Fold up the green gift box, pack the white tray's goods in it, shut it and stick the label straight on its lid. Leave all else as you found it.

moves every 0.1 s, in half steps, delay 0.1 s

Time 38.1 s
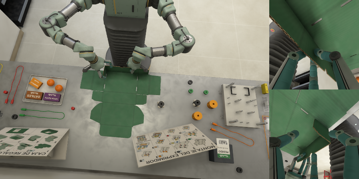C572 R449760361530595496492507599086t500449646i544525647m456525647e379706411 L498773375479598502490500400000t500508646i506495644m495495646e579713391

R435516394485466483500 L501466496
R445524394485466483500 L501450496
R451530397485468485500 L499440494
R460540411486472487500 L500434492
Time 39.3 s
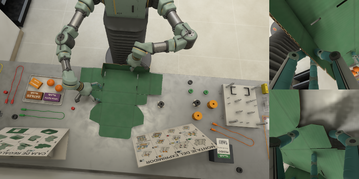C572 R440778330547588496463524590086t500449646i544525647m456525647e396726401 L498757372479598502490500400000t500508646i506495644m495495646e577702392

R518490503 L502552513
R509488504 L503572517
R507486504 L501574516
R507486504 L501558515
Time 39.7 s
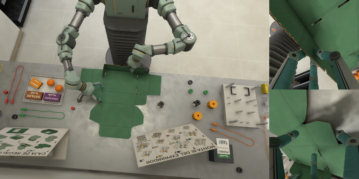C572 R442777330547588496463524590087t500449646i545526647m456525647e397726401 L498768374479598502490500400000t500508646i506495644m495495646e578709391

R507486504 L500538508
R514478503499500504500 L501522504
R526468501500500508500 L500514502
R545460499500500512500i498499500 L502512498
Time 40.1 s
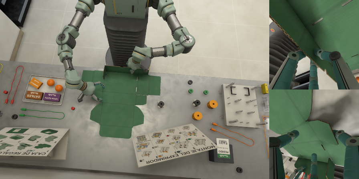C572 R444773330545589496463523590087t500449646i545526647m456525647e398724400 L498773375479598502490500400000t500508646i506495644m495495646e579713391

R564458498501500516500 L503510496
R578468497500500518500 L503510496
R587482495502500519500 L503512496
R585506494502500519500
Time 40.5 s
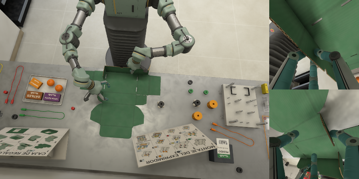C572 R457768329536593497460518590087t500449646i545526647m456525647e409718396 L498773374479598501490499400000t500507646i505494644m495494646e578714391

R582524496501500516500
R568538497499502514500i497498500
R553544498500502510500
R537542499
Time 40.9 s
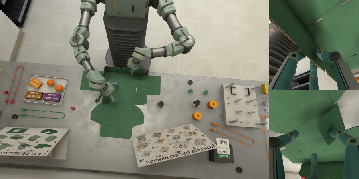C572 R470774327527596497459514590086t500449646i544526647m456525647e423719393 L498773374479598502490499400000t500507646i505494644m495494646e578714391

R524538501
R512526502i498499500
R504508503
R504462503
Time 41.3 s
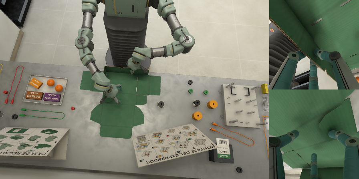C572 R472778327525597497460513590085t500449646i543525646m456525647e427721392 L498773374479598502490499400000t500507646i505494644m495494646e578714391

R504418503e507450495
R502386502e509432496
R497388504i501501500e513434498
R499422504i502501500e516454499
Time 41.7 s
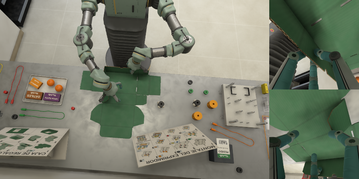C572 R473762327526597497459513590085t500449646i542524647m456525647e427711392 L498773374479598502490500400000t500507646i505494644m495494646e578714391

R499460504
hold
hold
hold
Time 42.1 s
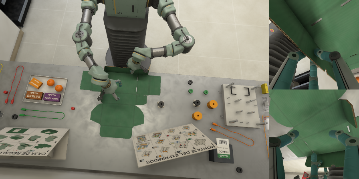C572 R473757327526597497459513590086t500449646i544525647m456525647e428708392 L498773374479598502490500400000t500507646i505494644m495494646e578714391

hold
hold
hold
R499500504
hold
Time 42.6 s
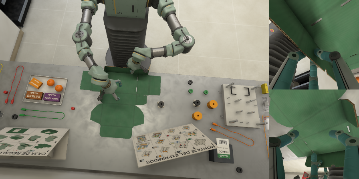C572 R473757327526597497459513590086t500449646i544525647m456525647e427708392 L498773374479598502490500400000t500507646i505494644m495494646e578714391

hold
hold
R459496521499498496500
R419494541500498490500
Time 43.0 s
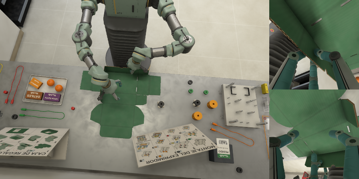C572 R473758328526597497459514590086t500449646i544525647m456525647e424709393 L498773374479598502490500400000t500507646i505494644m495494646e578714391

R383494555499500485500
R378494560499500485500 L502510500
R380494560501500486500 L504508501
R383492558501498486500e378518562 L504504503
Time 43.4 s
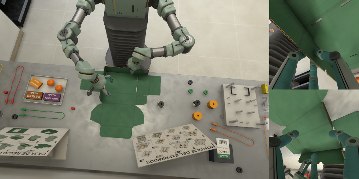C572 R453757337534594496460518590086t500449646i544525647m456525647e395713401 L498773374479598502490500400000t500507646i505494644m495494646e578714391

R383494558501498486500e387514566 L503496505
R383494557501498486500 L503488507
R387498557501498486500 L503472505
R391508558500498488500 L502458500
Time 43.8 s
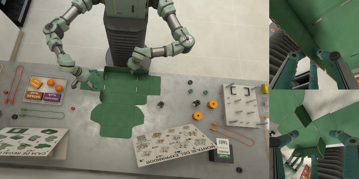C572 R432756347542591496461522590086t500449646i544525647m456525647e375715414 L498772374479598502490500400000t500508646i505494644m495494646e579712391

R401532558500500492500 L501450496
R416558553 L501450494
R448574539500500498500 L501454494
R475576522 L501462496
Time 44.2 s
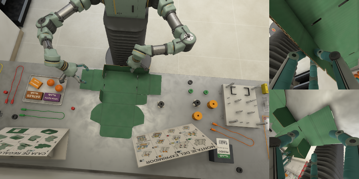C572 R414763357547588496462524589086t500449646i544525647m456525647e363722427 L498764373479598502490500400000t500508646i505494644m495494646e578706392

R500566508 L502476498
R514554503
R522532500e510512490
R530514502e513506484
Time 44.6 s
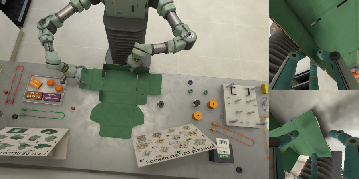C572 R414775359547588496462524589086t500449646i544525647m456525647e363728428 L498760373479598502490500400000t500508646i505494644m495494646e578704392

R533500500e514500482
R535496501 L502500502
R527490499 L501518506
R518482500 L502538509
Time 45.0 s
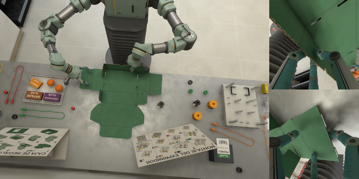C572 R419776358547588496462524589086t500449646i544525647m456525647e365728426 L498761373479598502490500400000t500508646i505494644m495494646e578705392

R510478502 L502552513
R507476504 L504556513
R508474502 L502544511
R510472502i499500500 L503532507
